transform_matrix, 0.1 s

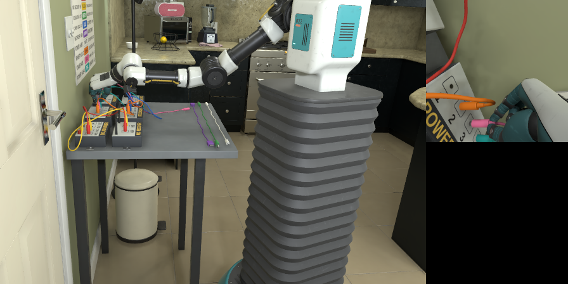R 610 -566 939, 3 -58 -81, 99 -11 11, 0, tips 15 38 124, 16 54 125, 6 44 72, -10 40 63, -21 39 57. Base. Camera 879 1001 1338, -43 -84 -34, -90 44 6
matrix: 0.153 0.988 0.030 0.610 0.807 -0.107 -0.581 -0.566 -0.571 0.112 -0.813 0.939; gripper: 0.000; thumb: 0.015 0.038 0.124; index: 0.016 0.054 0.125; middle: 0.006 0.044 0.072; ring: -0.010 0.040 0.063; little: -0.021 0.039 0.057
base: 0.000 0.000 0.000

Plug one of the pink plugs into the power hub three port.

matrix: 0.152 0.988 0.029 0.609 0.807 -0.107 -0.581 -0.566 -0.571 0.112 -0.813 0.938; thumb: 0.017 0.059 0.116; index: 0.020 0.034 0.117; middle: 0.006 0.044 0.069; ring: -0.010 0.040 0.060; little: -0.020 0.040 0.055
